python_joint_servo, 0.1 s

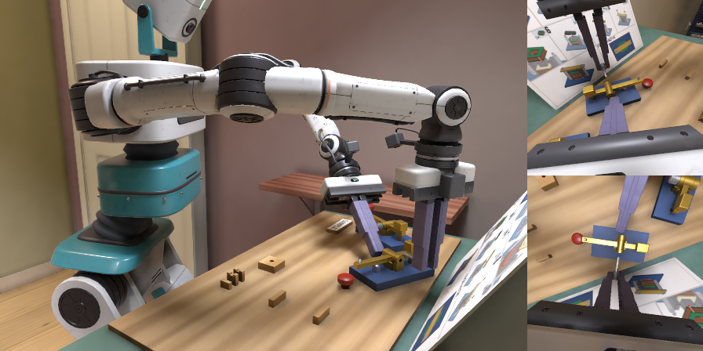R joints 98 23 -110 43 -72 85 -105, 629 -268 71, -1 1 -100, 84 54 0, 14. L joints 103 0 -132 77 -31 6 -34, 563 -170 47, 30 -70 -64, -92 -39 0, 0. Torso joints 308. Base. Camera 444 -926 359, -13 97 -22, 99 14 0
right.servo_j([1.706, 0.401, -1.914, 0.750, -1.258, 1.476, -1.829])
right.gripper.move(0.014)
left.servo_j([1.800, -0.001, -2.298, 1.337, -0.544, 0.100, -0.598])
left.gripper.move(0.000)
torso.move(0.308)
base.move(0.000, 0.000, 0.000)

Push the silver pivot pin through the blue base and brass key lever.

right.servo_j([1.681, 0.388, -1.920, 0.742, -1.274, 1.444, -1.832])
right.gripper.move(0.000)
left.servo_j([1.799, 0.000, -2.296, 1.336, -0.545, 0.101, -0.599])
